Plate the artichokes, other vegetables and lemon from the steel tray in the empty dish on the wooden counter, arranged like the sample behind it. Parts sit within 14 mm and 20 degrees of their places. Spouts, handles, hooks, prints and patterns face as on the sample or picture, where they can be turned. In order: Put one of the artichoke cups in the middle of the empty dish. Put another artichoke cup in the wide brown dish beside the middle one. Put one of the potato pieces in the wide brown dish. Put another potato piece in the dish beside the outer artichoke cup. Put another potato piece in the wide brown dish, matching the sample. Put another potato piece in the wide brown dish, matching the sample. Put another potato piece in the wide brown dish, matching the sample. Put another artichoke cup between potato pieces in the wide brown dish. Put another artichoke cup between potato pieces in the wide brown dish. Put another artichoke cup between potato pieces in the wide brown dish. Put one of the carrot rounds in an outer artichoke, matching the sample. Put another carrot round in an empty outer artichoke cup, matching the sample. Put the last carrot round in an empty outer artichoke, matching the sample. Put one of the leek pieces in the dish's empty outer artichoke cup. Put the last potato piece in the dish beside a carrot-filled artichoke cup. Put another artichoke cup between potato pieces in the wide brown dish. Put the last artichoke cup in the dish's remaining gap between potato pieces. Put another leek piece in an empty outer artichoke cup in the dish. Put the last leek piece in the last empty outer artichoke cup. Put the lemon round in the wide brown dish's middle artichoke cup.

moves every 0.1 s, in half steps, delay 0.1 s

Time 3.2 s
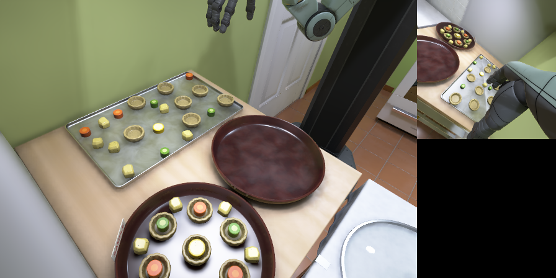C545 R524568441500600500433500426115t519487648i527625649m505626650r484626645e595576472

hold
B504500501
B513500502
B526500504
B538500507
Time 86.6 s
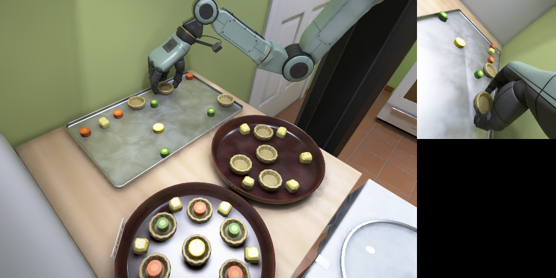C545 R472621432487598511421496438032t519520649i520590650m508552590r486549579e579600446

R500496500t500504499i500496499m500500497r500500498
R500480500m500499496r500500496
R504460498500498500500t500505499i500495499
R517444485500492500500m500500496r500500497
R533440470500484500500m500500496r500500497
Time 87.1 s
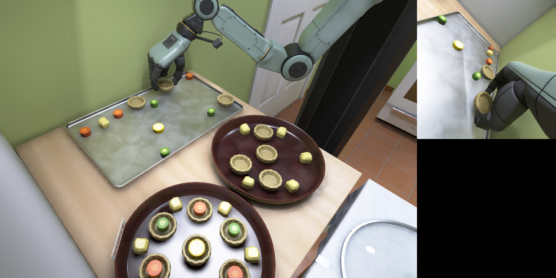C545 R472617431486598511422496438031t519521648i519589649m508552586r486549576e577600446

R555452452500480500500r500501497
R572468440501476498500m500501497r500501497
R580484433500476497500
R580492430498476499500
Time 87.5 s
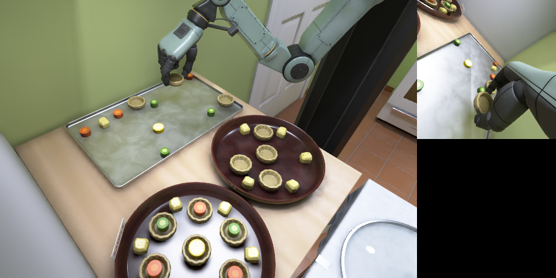C545 R483606422484598510431496427030t519521648i519589649m508552582r486549572e579600444

R580498430498476499500
R581500429500474497500
R582502430500474497500
R581502431498476499500
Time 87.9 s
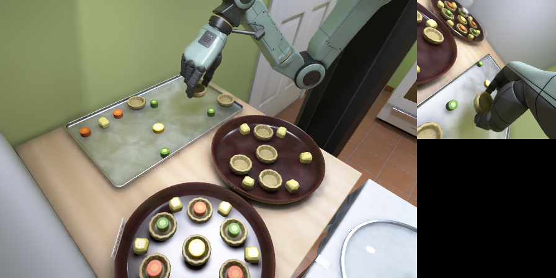C545 R501605406483598507446496416031t519521648i519589649m508553581r486550571e588604440

R581500431498476499500
R581500429500476497500
R581500429500476497500
R581502431498476499500
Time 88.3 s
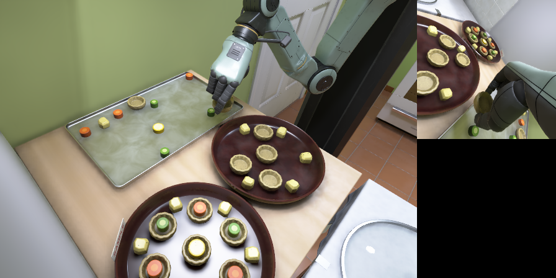C545 R521605389482598504464497407031t519521648i519589649m508553581r486550571e599606437

R581502431498474499500
R582500430498474499500
R581500429498476499500
R580502430498476499500
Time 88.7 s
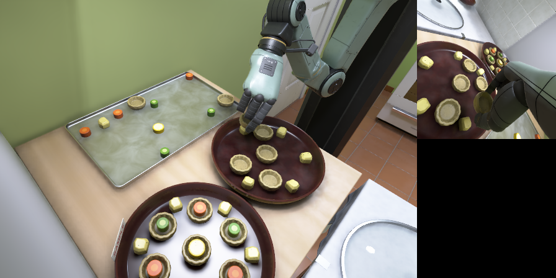C545 R536605376482598501480497402031t519521648i519589649m508553581r486550571e603607436

R580504430498476499500
R578508432498476499500
R571514438498476499500
R559520450500476497500
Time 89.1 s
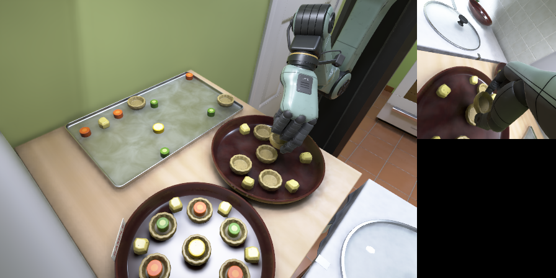C545 R554606360482598498497497400031t519521648i519589649m508553581r486550571e608608434

R540526465500478497500
R522526482497484498500
R511518493
R504506498498498499500
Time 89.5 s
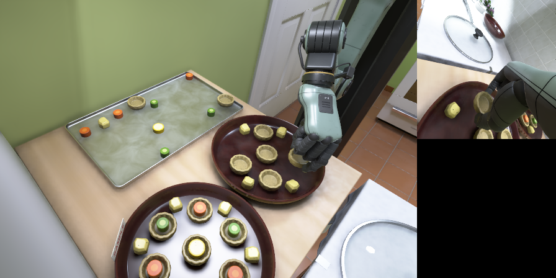C545 R563611352483598495513497401031t519521648i519589649m508553581r486550571e610608434

R500500500
hold
hold
R500500500
R500510500
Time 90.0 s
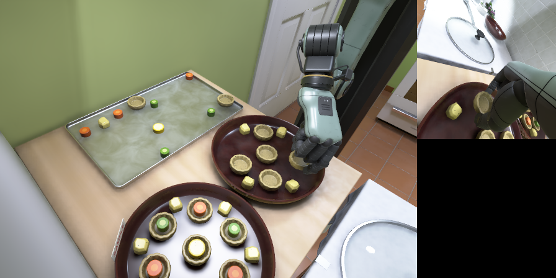C545 R563612352484599494514496401031t519521648i519589649m508553581r486550571e610608434

R500530500
R500538500
R502532501499498502500
R502522501t500502500i501498500
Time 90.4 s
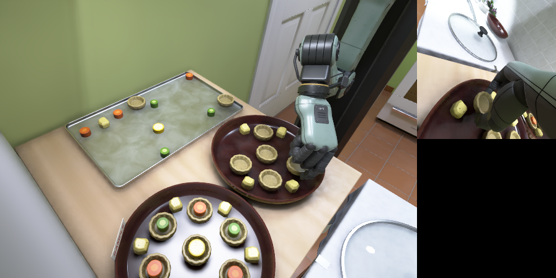C545 R564618352484599494514496401031t519521648i519589649m508553581r486550571e613608436

R500512500t500501500i500500501
R500506500t500499500i500501500
Rt500499500
Rt500498500i500501499
